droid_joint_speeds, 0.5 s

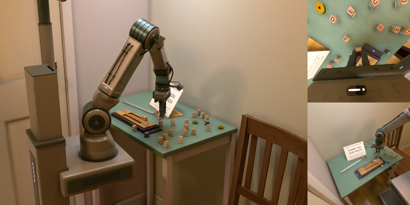R joints 19 28 51 119 -31 47 -83, 453 161 75, 0 -1 -100, -73 -69 1, 15. Torso joints 450. Base. Camera -495 -1549 843, 44 83 -34, 88 -47 0

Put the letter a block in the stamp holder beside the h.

[-0.58, -0.11, -0.20, 0.02, 0.18, -0.05, 1.18, 0.89, 0.000, 0.000, 0.000, 0.000]
